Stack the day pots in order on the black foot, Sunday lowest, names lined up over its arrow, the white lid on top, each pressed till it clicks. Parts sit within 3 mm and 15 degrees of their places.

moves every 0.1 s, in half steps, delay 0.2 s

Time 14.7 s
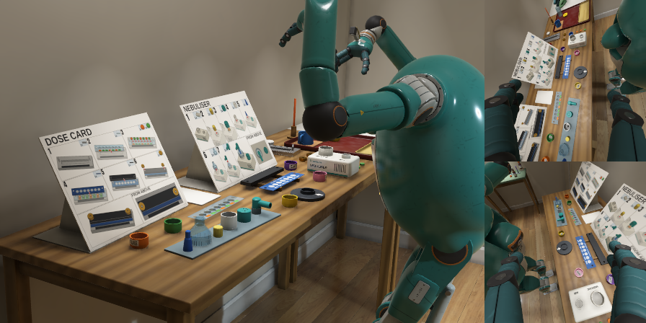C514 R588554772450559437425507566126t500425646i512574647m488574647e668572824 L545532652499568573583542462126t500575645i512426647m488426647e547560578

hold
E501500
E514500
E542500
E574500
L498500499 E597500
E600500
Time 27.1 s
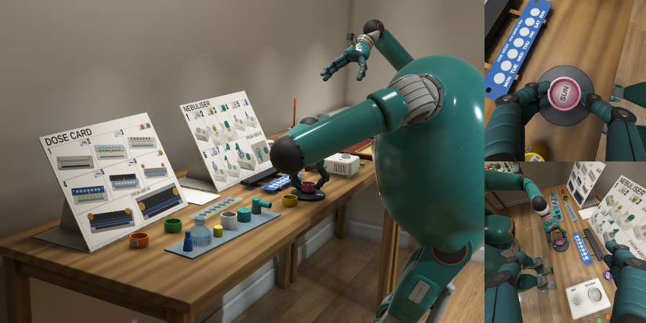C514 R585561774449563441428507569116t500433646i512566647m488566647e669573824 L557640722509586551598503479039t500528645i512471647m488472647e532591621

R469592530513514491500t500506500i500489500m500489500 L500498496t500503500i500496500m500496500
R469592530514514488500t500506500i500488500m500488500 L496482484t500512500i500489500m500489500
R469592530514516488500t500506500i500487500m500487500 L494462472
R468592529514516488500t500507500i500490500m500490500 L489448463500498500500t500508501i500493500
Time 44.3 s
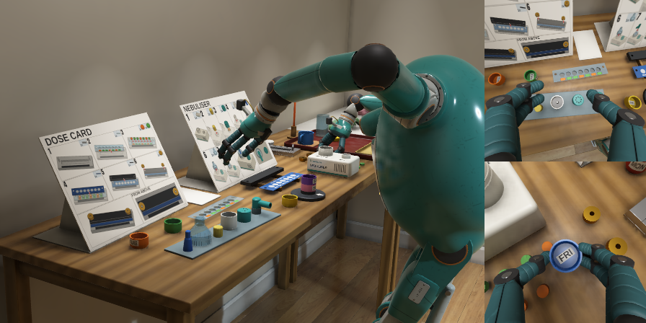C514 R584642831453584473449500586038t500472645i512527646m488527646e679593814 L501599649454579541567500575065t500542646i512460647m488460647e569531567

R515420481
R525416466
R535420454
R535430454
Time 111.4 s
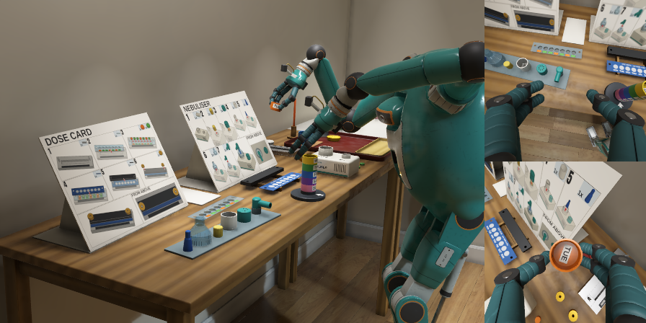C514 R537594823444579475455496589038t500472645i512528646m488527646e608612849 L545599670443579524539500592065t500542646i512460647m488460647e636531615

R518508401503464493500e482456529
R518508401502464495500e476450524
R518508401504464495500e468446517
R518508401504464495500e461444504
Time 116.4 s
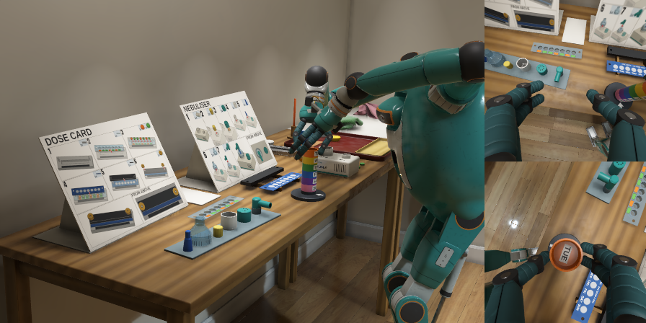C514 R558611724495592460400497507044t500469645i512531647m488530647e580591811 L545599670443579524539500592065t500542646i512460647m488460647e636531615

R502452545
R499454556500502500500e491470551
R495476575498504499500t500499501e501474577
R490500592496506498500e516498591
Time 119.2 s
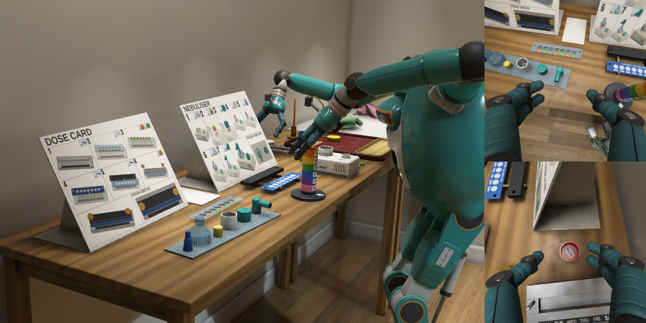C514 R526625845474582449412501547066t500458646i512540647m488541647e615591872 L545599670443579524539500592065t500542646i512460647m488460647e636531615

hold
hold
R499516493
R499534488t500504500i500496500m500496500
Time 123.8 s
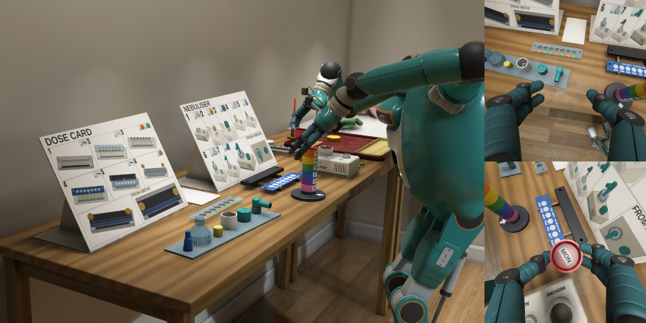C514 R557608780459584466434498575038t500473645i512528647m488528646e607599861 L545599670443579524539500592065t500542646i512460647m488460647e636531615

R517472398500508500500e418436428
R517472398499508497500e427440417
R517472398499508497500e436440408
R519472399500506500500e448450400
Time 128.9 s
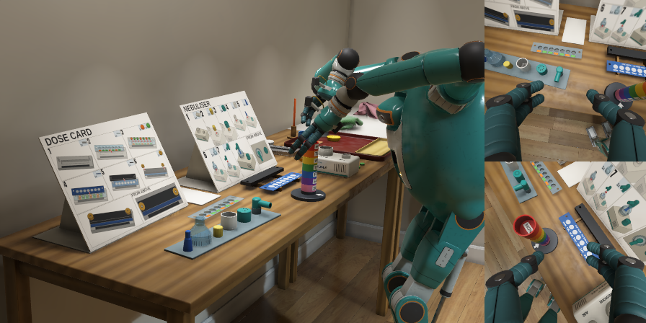C514 R562595749457587476449498586065t500458646i512540647m488541647e578574834 L545599670443579524539500592065t500542646i512460647m488460647e636531615

R480512607502508495500e559498592
R480514607502508495500
R480514607502508495500
R480516607502508495500
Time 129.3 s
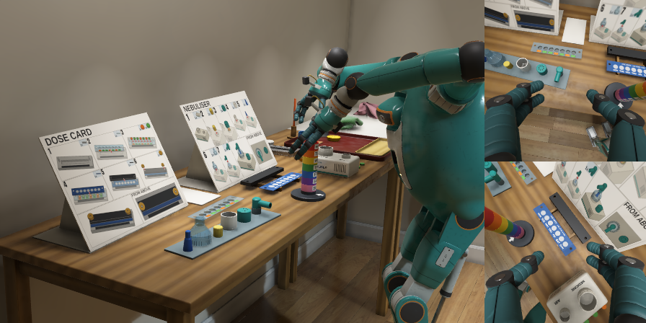C514 R557598776459589481455499589065t500458646i512540647m488541647e590573856 L545599670443579524539500592065t500542646i512460647m488460647e636531615

R480518607502508495500
R480520607502508495500
R481520606504508495500e568494548
R483522606504508495500e565494540
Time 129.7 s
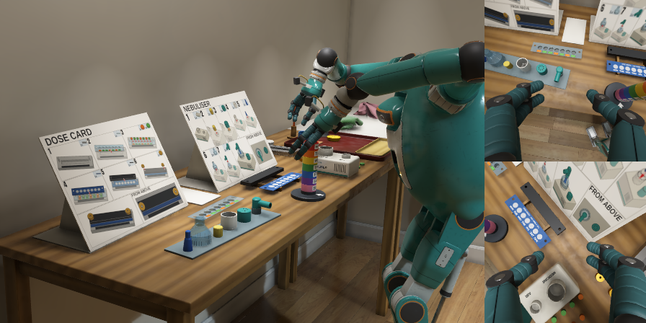C514 R553601799462591484460499592065t500458646i512540647m488541647e605572873 L545599670443579524539500592065t500542646i512460647m488460647e636531615

R482524608502508495500
R480524607502508495500
R481526606502508495500
R482528604502508496500
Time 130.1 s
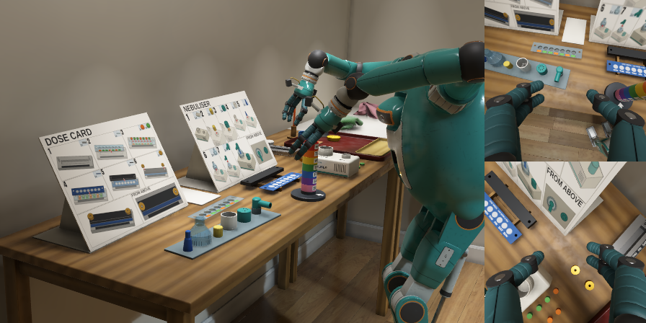C514 R549606822465593487465499594065t500458646i512540647m488541647e620569882 L545599670443579524539500592065t500542646i512460647m488460647e636531615

R482528604502508496500
R481528606502508495500
R484530605502508495500
R482530604502508495500
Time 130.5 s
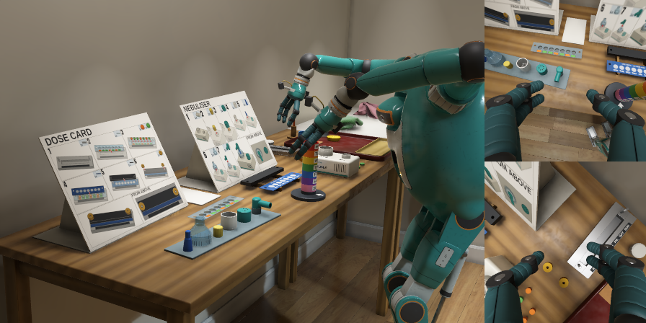C514 R545612845467594490470500596065t500458646i512540647m488541647e629567887 L545599670443579524539500592065t500542646i512460647m488460647e636531615

R483530602502508495500
R484530600502508496500
R484532596502506496500
R484532594502506495500
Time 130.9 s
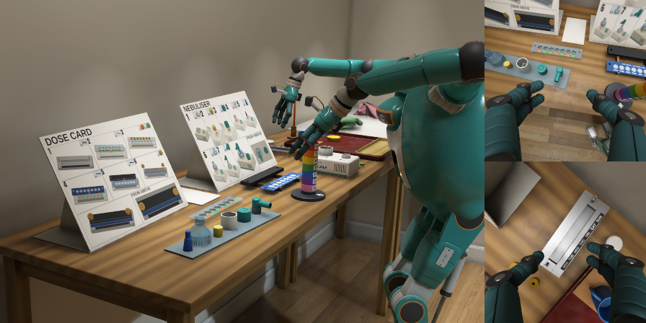C514 R541617865471595492475500597065t500458646i512540647m488541647e631567887 L545599670443579524539500592065t500542646i512460647m488460647e636531615

R484530589502506495500
R486530579503506497500
R489524563503504499500
R494514537
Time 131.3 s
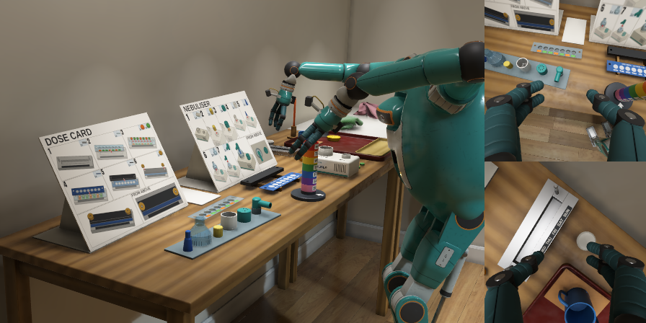C514 R537625888474596494480501598065t500458646i512540647m488541647e627571885 L545599670443579524539500592065t500542646i512460647m488460647e636531615

hold
hold
hold
R493518501
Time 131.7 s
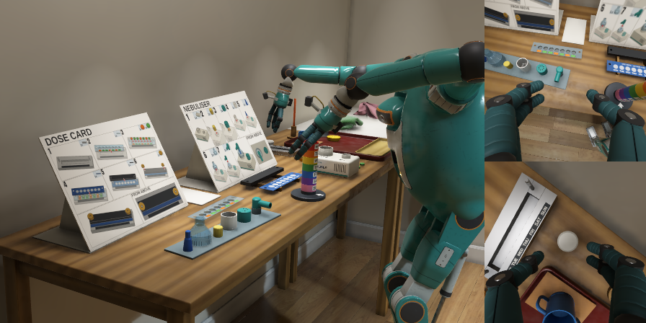C514 R536629897474597495482500598065t500458646i512540647m488541647e624573884 L545599670443579524539500592065t500542646i512460647m488460647e636531615

R485538504t500504500i500497500m500496500
R482548501t500507499i500495499m500494500
R487548501t500503500i500497500m500497500
R491546500t500509498i500493499m500493499
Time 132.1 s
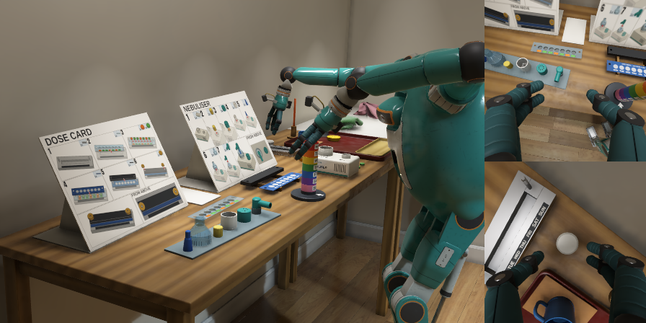C514 R534633897475597495482500598064t500459646i512540647m488540647e622575882 L545599670443579524539500592065t500542646i512460647m488460647e636531615

R494538499t500499500i500500501m500501500
R496522498i500501500m500501500
hold
Ri500501500
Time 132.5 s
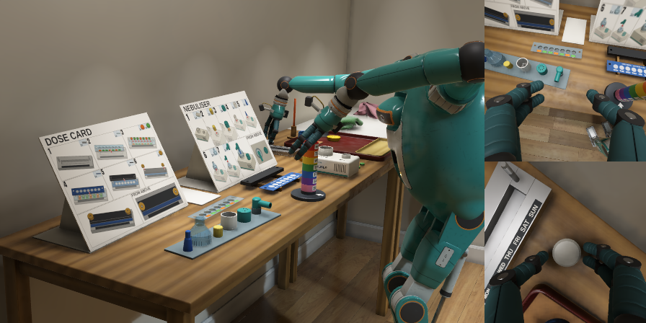C514 R532642897474597495482500598051t500466645i512535646m488534646e618579879 L545599670443579524539500592065t500542646i512460647m488460647e636531615

Rt500504500i500495500m500496500
Rt500505500m500495500
Ri500495500
Rt500505500i500495500m500495500
Rt500505500i500495500m500495500
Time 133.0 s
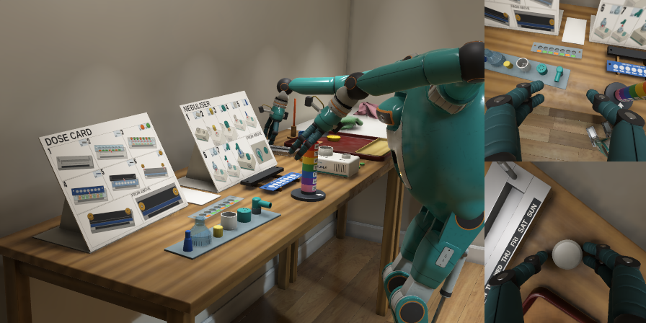C514 R532643897474597495482500598052t500465645i512534647m488534646e618580879 L545599670443579524539500592065t500542646i512460647m488460647e636531615

Rt500505500i500495500m500495500
Rt500505500i500495500m500495500
Rt500501500i500499500m500499500
Rt500512497i500491498m500492498
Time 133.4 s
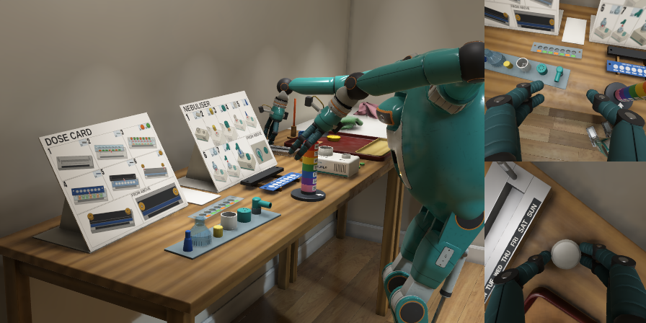C514 R532643897474597495482500598041t500470646i512528647m488529647e618580879 L545599670443579524539500592065t500542646i512460647m488460647e636531615

Rt500523492i500483495m500483495
Rt500531487i500476492m500476492
Rt500529488i500478493
Rt500529488i500479493m500474492
hold
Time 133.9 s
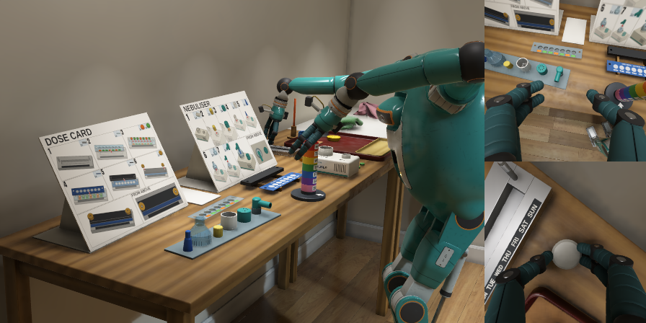C514 R531643897474596495482500598036t500473645i512525646m488529646e618580879 L545599670443579524539500592065t500542646i512460647m488460647e636531615

hold
R499476502
R500448500
R500426489e509460515
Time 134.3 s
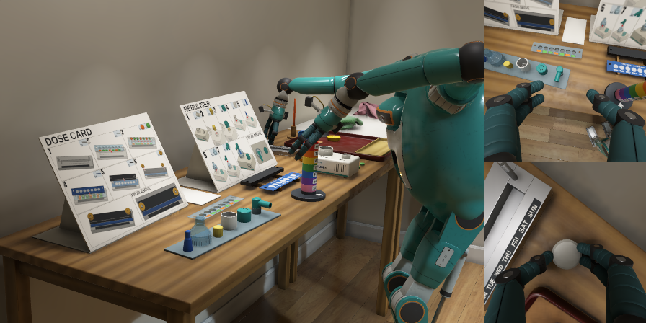C514 R532643897474597495482500598036t500474645i512525646m488529647e618580879 L545599670443579524539500592065t500542646i512460647m488460647e636531615

R504424476500496500500
R508430453500490500500
R512442429500486500500
R514454410500484500500
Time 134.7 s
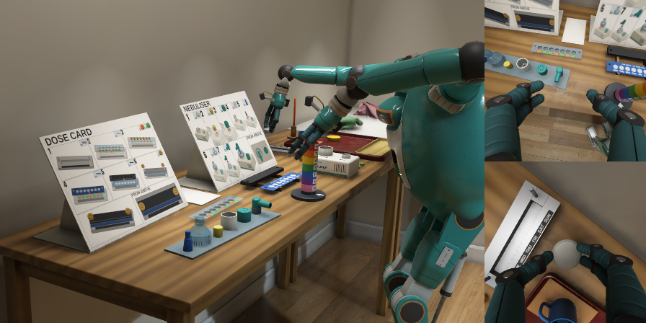C514 R532627894474596495480500598036t500474645i512525646m488529647e620573882 L545599670443579524539500592065t500542646i512460647m488460647e636531615

R516460400500482500500
R517464398499480502500
R517464398497480501500
R517464398498480499500
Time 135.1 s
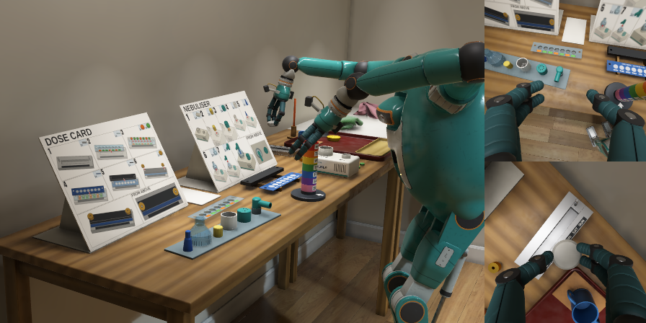C514 R536617874474596493468498595036t500474645i512525646m488529647e625569885 L545599670443579524539500592065t500542646i512460647m488460647e636531615

R517464398500480500500e486488496
R515466397499480502500
R515466397497480501500
R518468396498480499500
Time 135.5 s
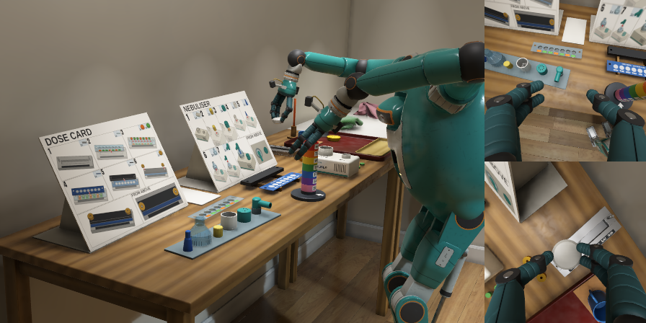C514 R540609852475596490454498589036t500474645i512525646m488529647e624567885 L545599670443579524539500592065t500542646i512460647m488460647e636531615

R519470394500480500500
R517472394499480502500
R517474394499480502500
R516476395500482500500
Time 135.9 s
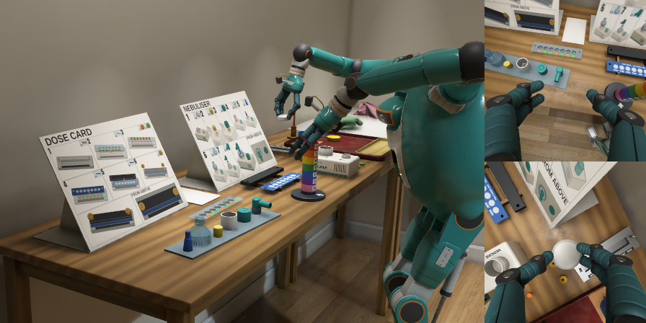C514 R544603829476596486441497581036t500474645i512525646m488529647e617567881 L545599670443579524539500592065t500542646i512460647m488460647e636531615

R517478394498482499500
R518478392498480499500m500473491
R520480393499480502500
R519484394499480502500
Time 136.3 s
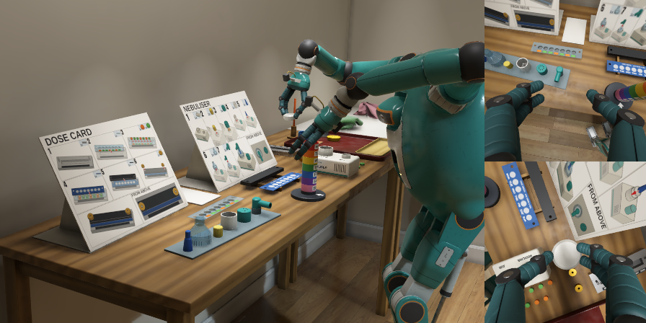C514 R548597806478596482430497572036t500474645i512525646m488529647e605569873 L545599670443579524539500592065t500542646i512460647m488460647e636531615

R519486394499480502500
R518486392500480500500
R518486392500480500500e445486427
R520490393499480502500e451468432
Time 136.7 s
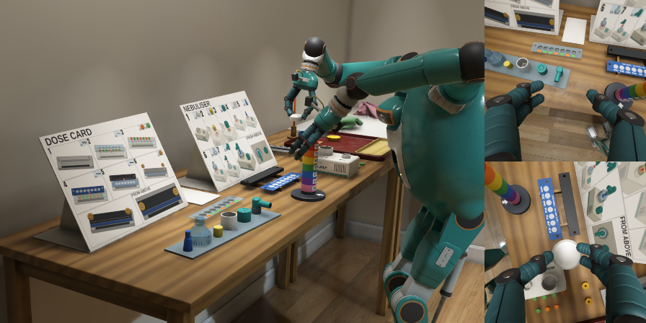C514 R553594783480596480420496560036t500474645i512525646m488529647e591570860 L545599670443579524539500592065t500542646i512460647m488460647e636531615

R519492394497482501500e457470430
R518496396497482501500e463484422
R517500398499482502500
R515506402499484502500
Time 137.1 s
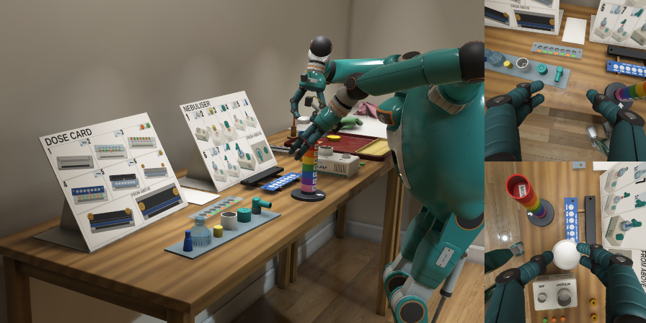C514 R557592760483596477413496548036t500474645i512525646m488529647e580565844 L545599670443579524539500592065t500542646i512460647m488460647e636531615

R516512406500484500500
R514516419500486500500
R513518436499490502500
R507512464
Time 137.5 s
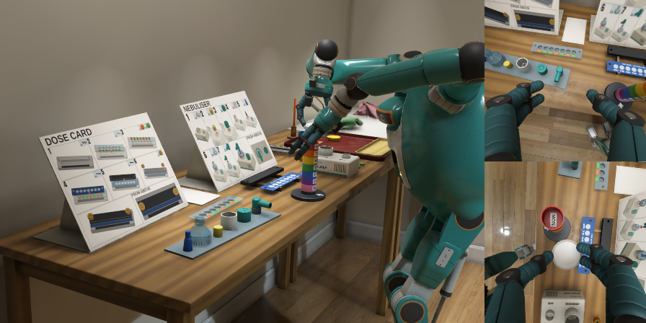C514 R561594739485596475407495537036t500474645i512525646m488529647e574564825 L545599670443579524539500592065t500542646i512460647m488460647e636531615

R503504488
hold
hold
hold
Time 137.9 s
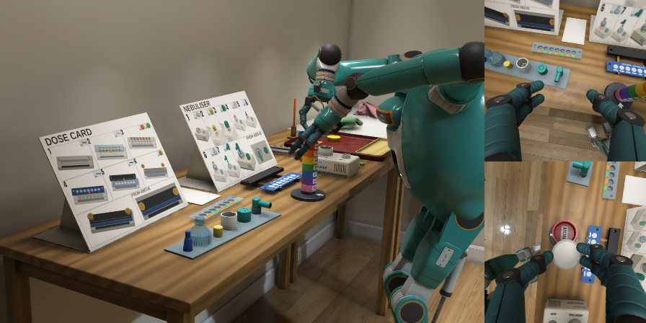C514 R562596732485595474406495534036t500474645i512525646m488529647e573565818 L545599670443579524539500592065t500542646i512460647m488460647e636531615

R492502479497500503500
R487506461496500505500
R488510459496500505500
R490512469
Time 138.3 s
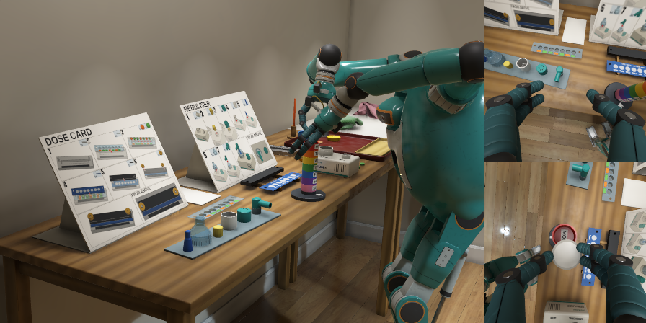C514 R561596729484595473406494534036t500474645i512525646m488529647e573565817 L545599670443579524539500592065t500542646i512460647m488460647e636531615

R495514482
R498512495
R500516500
R500518500
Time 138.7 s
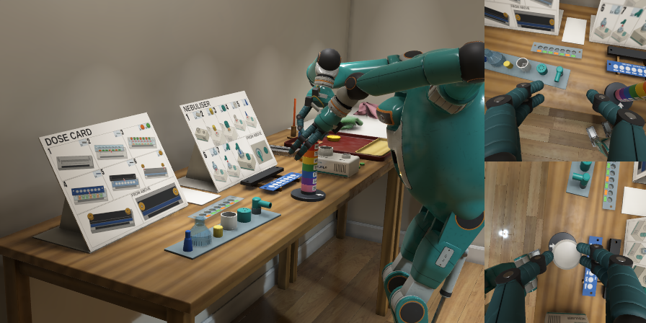C514 R559599723482594472406493535036t500474645i512525646m488529647e573566811 L545599670443579524539500592065t500542646i512460647m488460647e636531615

R500516500
R502520501
R501526503t500527489i500480494m500472490
R499530502
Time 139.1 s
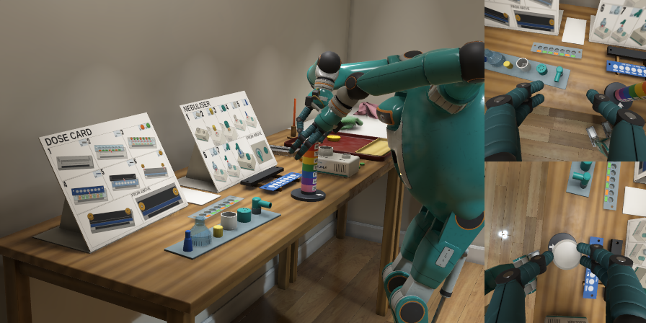C514 R559600723482594471406493535036t500474644i512525646m488529647e573567812 L545599670443579524539500592065t500542646i512460647m488460647e636531615

Rt500528489i500478493m500475492
R501526503503500497500
R501516503
R499504502
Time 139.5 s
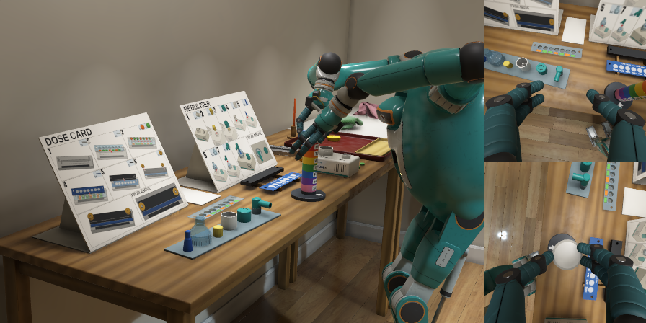C514 R559601723481593470407492535036t500475644i512525646m488529646e574568812 L546599670443579524539500592065t500542646i512460647m488460647e636531615

R500498500
R500496500
R500496500
R500496500
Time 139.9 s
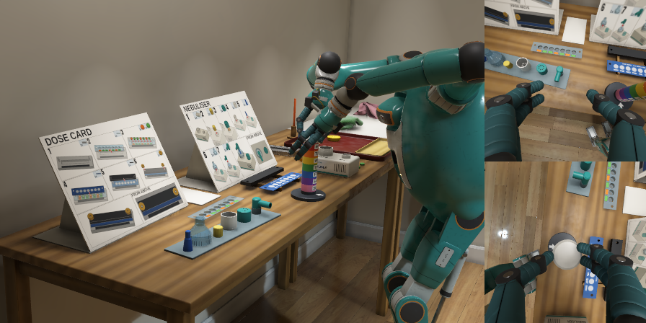C514 R559600723482594471406493534036t500474644i512525646m488529647e573568812 L545599670443579524539500592065t500542646i512460647m488460647e636531615

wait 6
Rt500527489i500479493m500476493
R502500501t500513496i500490497m500488497
R502502501t500499500i500501500m500500501
Rt500498500i500502500m500501500
R499502502t500497500i500503500m500503500
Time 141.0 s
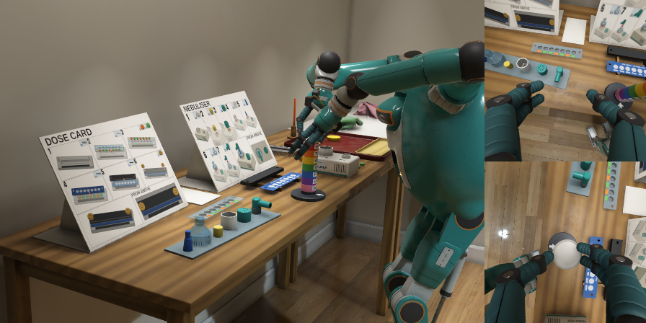C514 R559600723482594471406493534036t500474644i512525646m488529647e573568812 L545599670443579524539500592065t500542646i512460647m488460647e636531615

Rt500497500i500504500m500503499
R501498503t500499500i500503500m500501499
R505480513t500490500i500512500m500509499
R510458526t500482501i500519500m500517500
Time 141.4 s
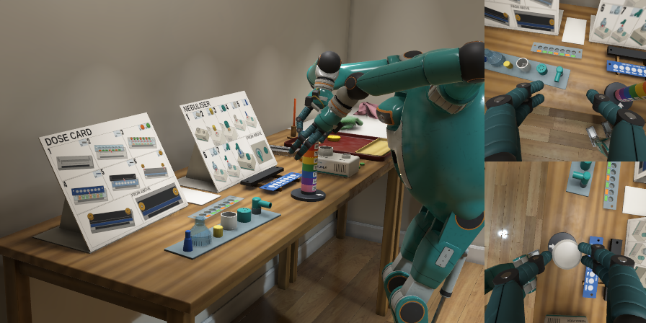C514 R559600723482594471406493534042t500471645i512528646m488532647e573568812 L545599670443579524539500592065t500542646i512460647m488460647e636531615

R517446540t500482501m500514500e498468534
R520444553
R524448568
R529458581
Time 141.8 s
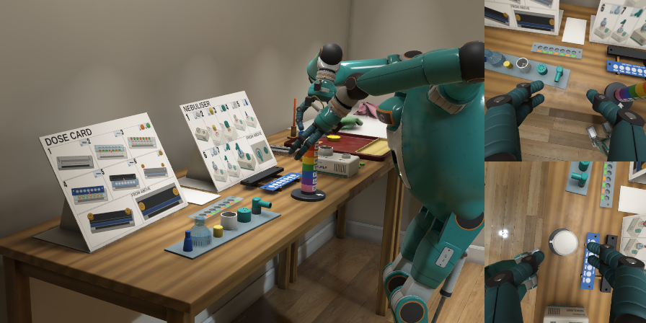C514 R561593729482594471406492534071t500456646i512544647m488545647e573563816 L545599670443579524539500592065t500542646i512460647m488460647e636531615

R529468577
R522478563
R513490534501500498500
R504496511
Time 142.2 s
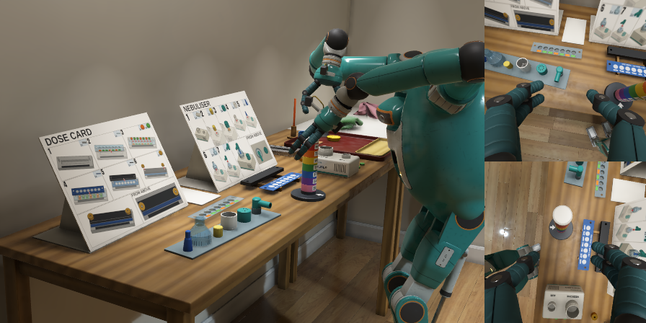C514 R567583745481594471406492534079t500451646i512548646m488548646e575560829 L545599670443579524539500592065t500542646i512460647m488460647e636531615

hold
hold
hold
hold
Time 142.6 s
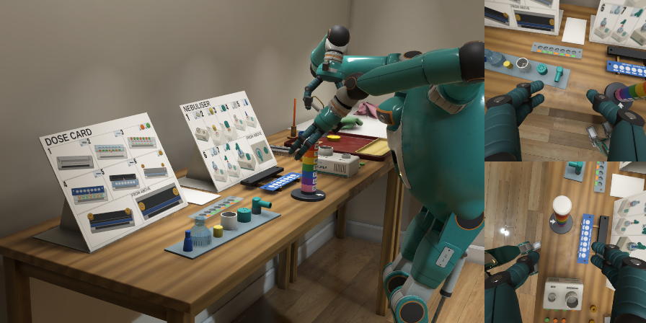C514 R569582749482594471406493534079t500451646i512548646m488548646e576559833 L545599670443579524539500592065t500542646i512460647m488460647e636531615

hold
hold
hold
hold
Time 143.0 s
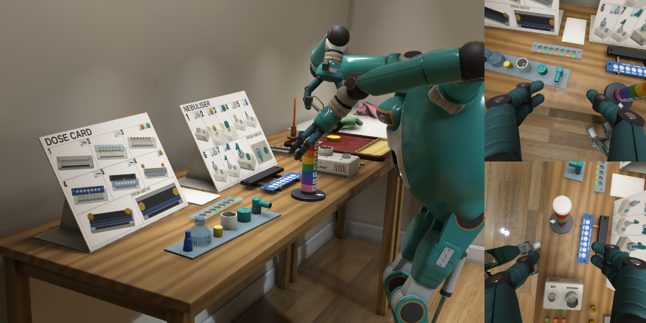C514 R569582749482594472406493534079t500451646i512548646m488548646e576559833 L545599670443579524539500592065t500542646i512460647m488460647e636531615

hold
hold
hold
hold
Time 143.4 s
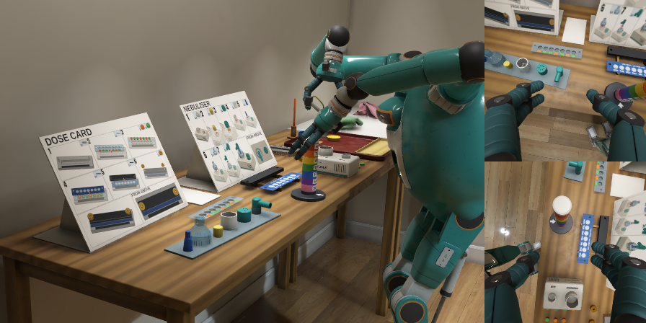C514 R569582749482594472406493534079t500451646i512548646m488548646e576559833 L545599670443579524539500592065t500542646i512460647m488460647e636531615

done
